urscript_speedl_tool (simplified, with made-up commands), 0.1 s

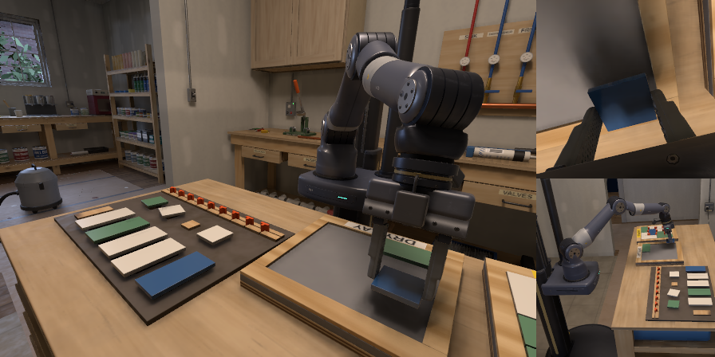R 173 212 296, -12 98 -15, 78 0 -62, 54. Base. Camera 290, 0 27 96, 100 -2 0

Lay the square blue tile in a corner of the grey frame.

speedl(in_tool([-0.002, 0.028, 0.086, 0.00, 0.00, 0.00]), a=5)
rq_move(152)
set_base([0.000, 0.000, 0.00])
